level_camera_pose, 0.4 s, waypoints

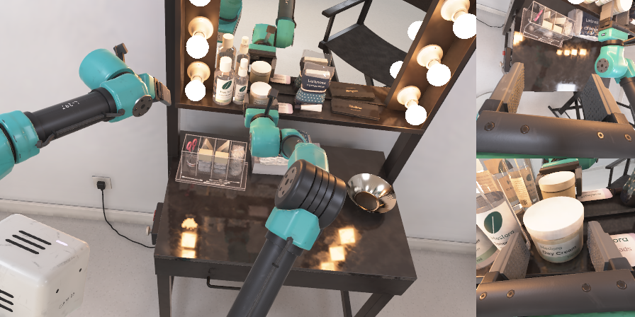R 161 844 1012, -2 7 100, 100 -1 2, 75. L -137 684 788, 36 77 53, 92 -39 -5, 74. Camera 1173, 8 74 67, 99 -11 0
R540711503498507600600499502075 L466671447536577553592461495074

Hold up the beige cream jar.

R541712508498507600600499502070
